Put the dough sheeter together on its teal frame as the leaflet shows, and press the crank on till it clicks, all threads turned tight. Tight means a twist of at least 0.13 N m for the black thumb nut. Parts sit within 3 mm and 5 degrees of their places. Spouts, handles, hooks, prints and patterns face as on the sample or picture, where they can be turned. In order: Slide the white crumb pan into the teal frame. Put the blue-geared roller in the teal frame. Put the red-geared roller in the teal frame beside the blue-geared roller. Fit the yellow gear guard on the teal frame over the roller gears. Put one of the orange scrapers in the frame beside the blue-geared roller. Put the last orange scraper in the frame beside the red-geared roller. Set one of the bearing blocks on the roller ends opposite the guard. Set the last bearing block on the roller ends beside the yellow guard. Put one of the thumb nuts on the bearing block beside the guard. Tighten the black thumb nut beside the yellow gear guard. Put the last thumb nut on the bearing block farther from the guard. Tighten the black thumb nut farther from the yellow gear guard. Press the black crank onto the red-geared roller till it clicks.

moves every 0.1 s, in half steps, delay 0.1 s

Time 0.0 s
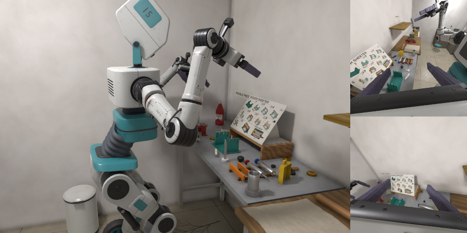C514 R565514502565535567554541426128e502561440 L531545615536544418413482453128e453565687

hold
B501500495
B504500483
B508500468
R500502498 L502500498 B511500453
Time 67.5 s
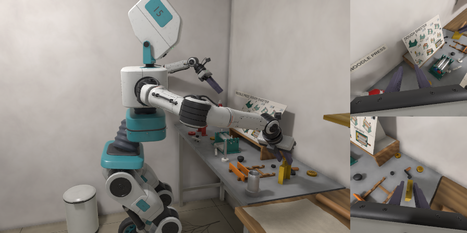C514 R613612499550574545567500426032e512544438 L571563658565571472461500408040e458534700

hold
hold
hold
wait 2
R500490500
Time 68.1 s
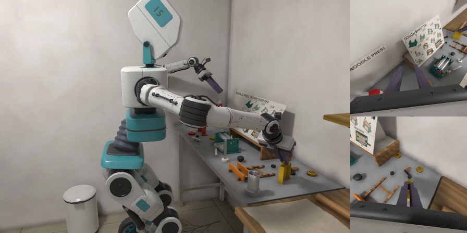C514 R613612499550574545567500426008e512544438 L571563658565571472461500408040e458534700

R500480500
R498464506
R493452516500502498500
R485450541502506496500
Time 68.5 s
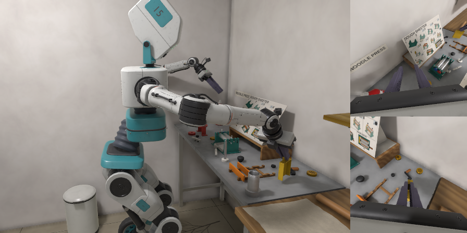C514 R612607499550574545567499426008e512543438 L571563658565571472461500408040e458534700

R476452565504508492500
R469456583506508488500
R465458593508508488500
R465460597508510488500
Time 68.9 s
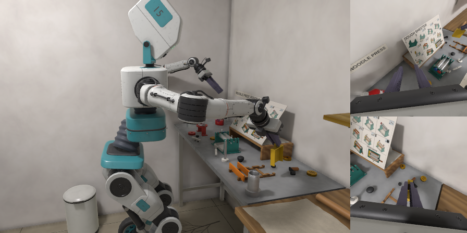C514 R606595517559568544562497421008e511541437 L571563658565571472461500408040e458534700

R465460595506510488500
R465460595506510490500e537502525
R465462595506510490500e549502538
R465466595506510492500e558502550
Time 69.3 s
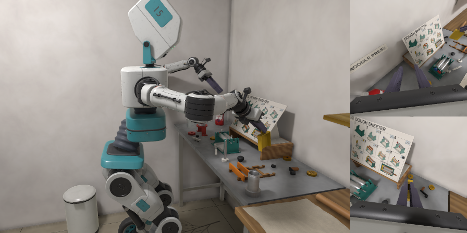C514 R598587538568561542555496417008e519541443 L571563658565571472461500408040e458534700

R463470595506510494500e564502560
R463472595504512496500e571504577
R461478595502512498500e575498595
R461484597502512502500
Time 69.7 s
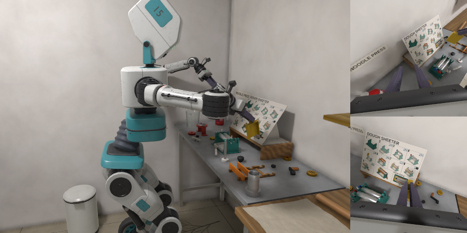C514 R590581559573558537548496412008e534541459 L571563658565571472461500408040e458535700

R461486597500510504500
R459492597500510506500
R457496597500512508500
R457500597498512510500e529488639
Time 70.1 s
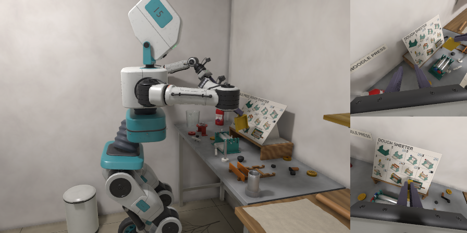C514 R581579580573561531540498408008e547541486 L571563658565571473461500408040e458535700

R456502599496512512500e517486639
R454504598498512514500e503492636
R454506598498510514500e489496628
R459512591498510512500
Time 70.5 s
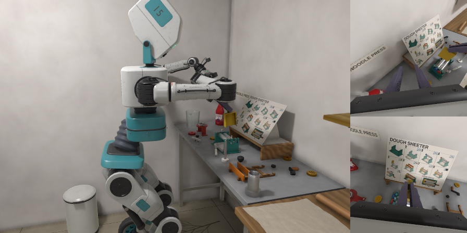C514 R573579599570568523532499405008e548539509 L571563658565571472461500408040e458534700

R463520581500508510500
R472536559500506508500
R483552535500504506500
R492570514
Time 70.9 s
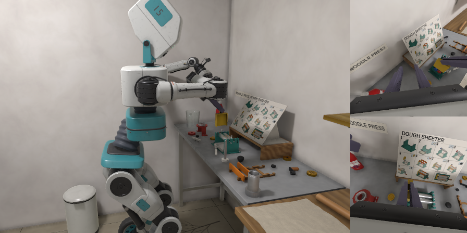C514 R565587615566574517525500403008e543542532 L571563658565571472461500408040e458534700

R498582500
R502578494
R502566492
R500548494
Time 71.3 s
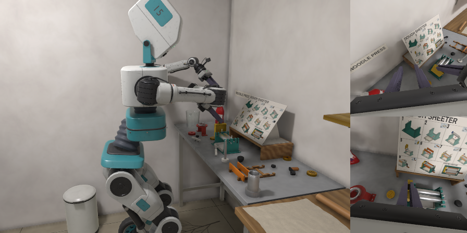C514 R565602615566574517525500403008e543548532 L571563658565571472461500408040e458534700

R500530498
R502512498
hold
R500500500
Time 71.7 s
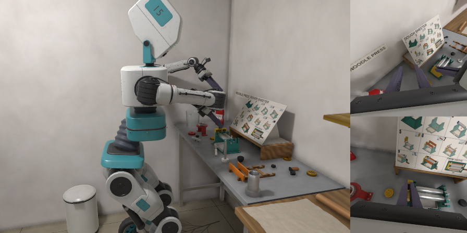C514 R566608614565574517525500403008e542552531 L571563658565571472461500408040e458534700

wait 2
R500500496500502500500
R500500494
R500504494
R500510498
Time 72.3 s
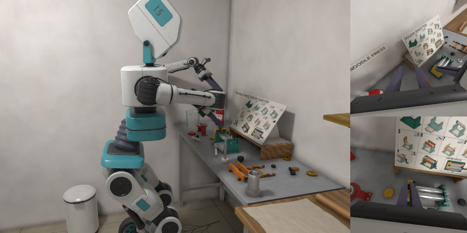C514 R566608613566574517525500403008e543552530 L571563658565571472461500408040e458534700

R500512500
R500510500
R500510500
R500508500
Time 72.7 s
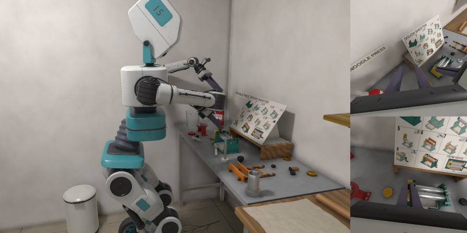C514 R566610613566574517525500403008e542553530 L571563658565571472461500408040e458534700

R500504500
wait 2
R500502500500500502510
R500502500500500502505
R500502500500500500500
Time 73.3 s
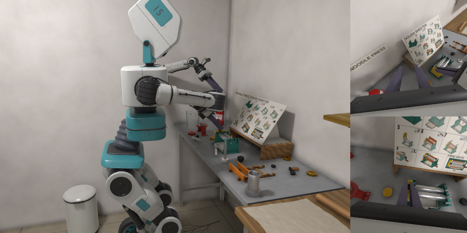C514 R566611613565574516525500403008e542554530 L571563658565571472461500408040e458534700

hold
hold
hold
R500498500
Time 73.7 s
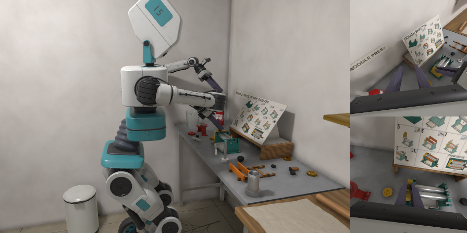C514 R566611613565574516525500403013e542554530 L571563658565571472461500408040e458534700

R496490500
R494480498
R488464498
R486452492498498500515
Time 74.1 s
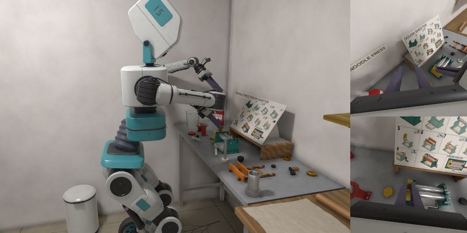C514 R565609613565574517525500403013e542553530 L571563658565571472461500408040e458534700

R493452482498492502500
R507462466496486504500
R526480445494474506500
R541492429492464508500
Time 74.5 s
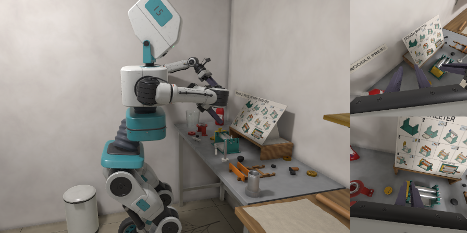C514 R564599609563575519530499405013e545548525 L571563658565571472461500408040e458534700

R549498420490458510500
R549502416490456510500
R547504414490458510500
R543504411492458508500
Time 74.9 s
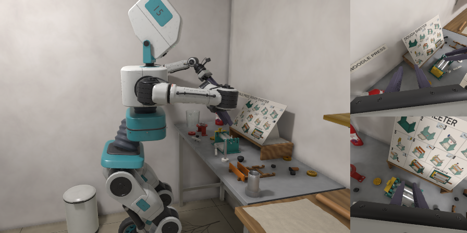C514 R573599592551580531558495418028e548545496 L571563658565570472461500408040e458534700

R535506411492458508500
R529510409494458508500
R523512407496458506500
R515514404496460504500
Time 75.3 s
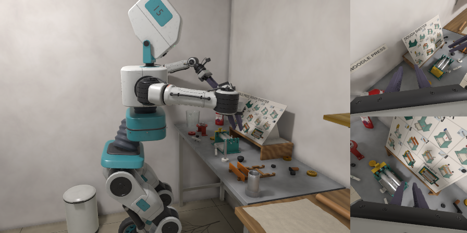C514 R581600572534585540580496441028e542543472 L571563658565570472461500408040e458534700

R507516404498460502500
R501520404500460502500
R493522402500460502500
R488524399502462502500
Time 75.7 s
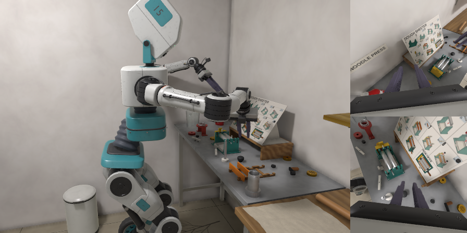C514 R583603551519586548594498467028e531545455 L571563658565571472461500408040e458534700

R484522399504462502500
R482524399502462502500
R484524399502462502500
R483524401504464502500
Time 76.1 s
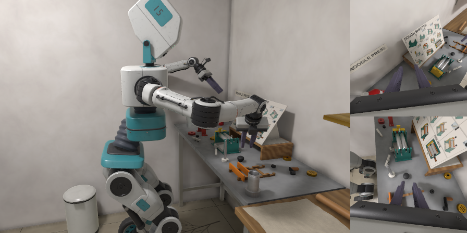C514 R580608529503585553600499495028e520547445 L571563658565571472461500408040e458534700

R485520411504468500500
R487516425502472500500
R492512450500480500500
R495508472500488500500
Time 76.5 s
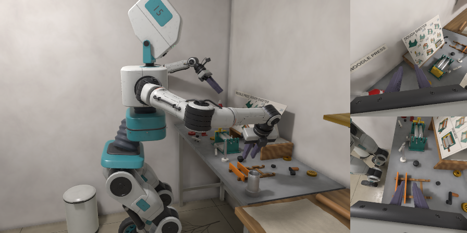C514 R576613508489583555598500520028e515549441 L571563658565571472461500408040e458534700

R498504488
R500500496
hold
hold
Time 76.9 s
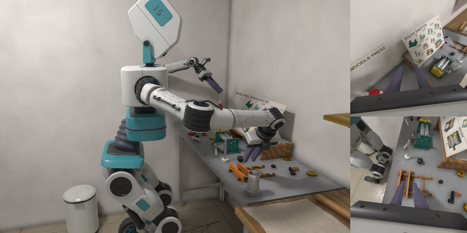C514 R576613506487583554597500524028e515549441 L571563658565571472461500408040e458534700

R500510506
R500520512
R497530518500498502500e508504506
R495538522
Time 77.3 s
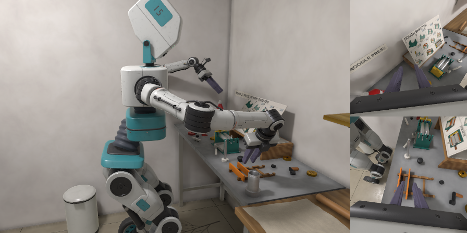C514 R576616507487583554597500524028e516550441 L571563658565571472461500408040e458534700

R495536522
R493530520
R495524516
R498520514
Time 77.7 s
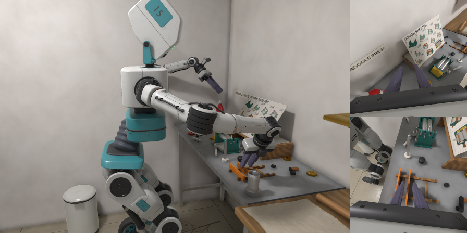C514 R574623512486583554597501525028e518552443 L571563658565571472461500408040e458534700

R498514508
R498508504
R500504502
hold
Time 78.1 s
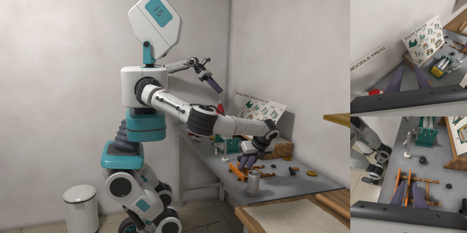C514 R574626514486583554597501525028e518553444 L571563658565571472461500408040e458534700

hold
R500500500500500500472
hold
hold
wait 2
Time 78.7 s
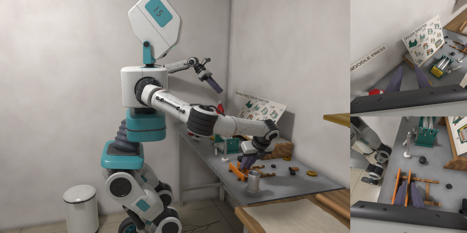C514 R574626514486583554597501525006e519553444 L571563658565571472461500408040e458534700

hold
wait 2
R500486500
R500468500
R500440500
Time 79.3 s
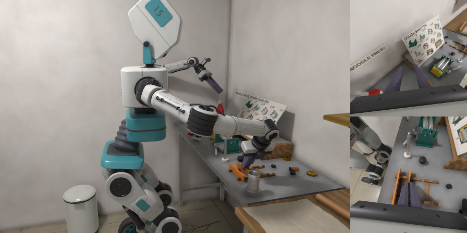C514 R574625514486583554597501524004e518553444 L571563658565571472461500408040e458534700

R500420504
R502416514
R503424530
R504438554
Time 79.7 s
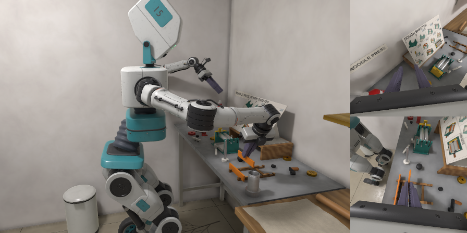C514 R574610515486583554597500524004e518548442 L571563658565571472461500408040e458534700

R505454576e533486527
R507468594e547488542
R506476604
R506480606
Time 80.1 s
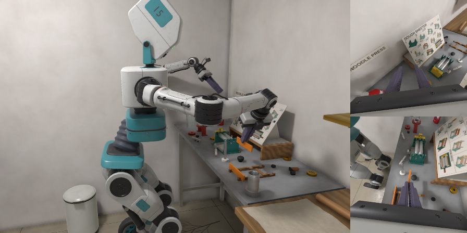C514 R576598533485583554597501525004e528545452 L571563658565571472461500408040e458535700

R506480608
R506484608
R504488608
R500496608
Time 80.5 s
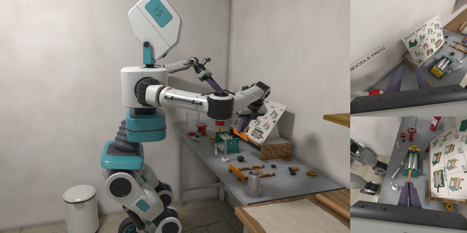C514 R577595557485583554597501525004e539545466 L571563658565571472461500408040e458535700

R500502608e535494577
R498508608
R496512606
R495520596500500498500
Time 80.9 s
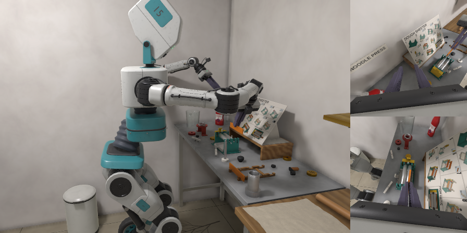C514 R577595578485583554597501525004e545544480 L571563658565571472461500408040e458534700

R495524582
R498532552502500498500
R499536524
R500530506
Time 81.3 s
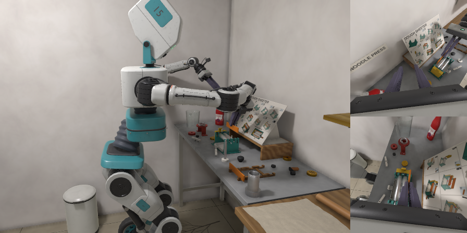C514 R576601596486583553597501525004e548546495 L571563659565571472461500408040e458534700

R500520500
R500510498
hold
hold
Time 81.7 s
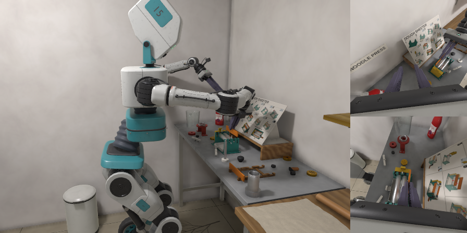C514 R576606596486583554597500525004e547549495 L571563658565571472461500408040e458534700

hold
R500500500
R500502500502500498500
R500504500
R500508498
R500510500
